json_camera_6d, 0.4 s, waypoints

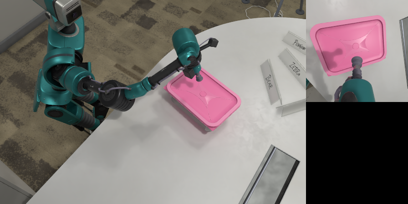R 164 -82 958, 37 53 76, 67 41 -62, 40. Camera 950, -1 -52 -85
{"arm": {"position": [0.164, -0.082, 0.958], "rotation": [0.644, -0.737, 0.204, 0.668, 0.413, -0.619], "gripper": 0.040}}

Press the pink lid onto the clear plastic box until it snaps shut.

{"done": true}
